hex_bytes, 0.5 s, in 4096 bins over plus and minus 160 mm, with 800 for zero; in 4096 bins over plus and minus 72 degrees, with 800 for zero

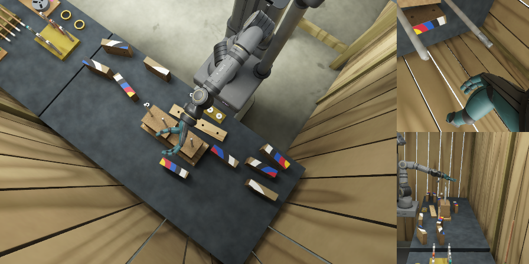R -127 923 138, -95 7 -30, 31 31 -90, 54, tips 13 6 104, 18 73 105, 3 73 105. Base. Camera 1296, 0 98 19, 100 0 0

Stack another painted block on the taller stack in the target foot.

BA5C0179F9FAAD89FF525800800800800800800800800800800800800
